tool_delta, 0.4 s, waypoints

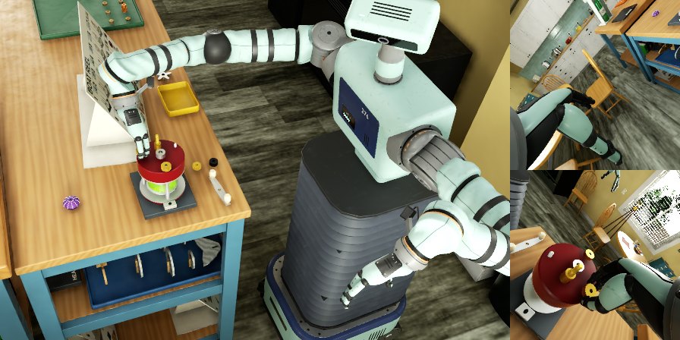R -208 1032 1021, 0 100 0, 41 0 -91, 20, tips 13 23 105, 21 56 106, 5 55 105. L 287 940 581, 0 100 0, 91 0 40, 81, tips 13 10 103, 18 -89 104, 3 -90 105. Base. Camera 1188, 6 73 68, 100 -8 0

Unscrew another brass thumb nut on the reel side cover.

R503498500501501592506t500498499i500504500m500504500 L501501499 B500500500
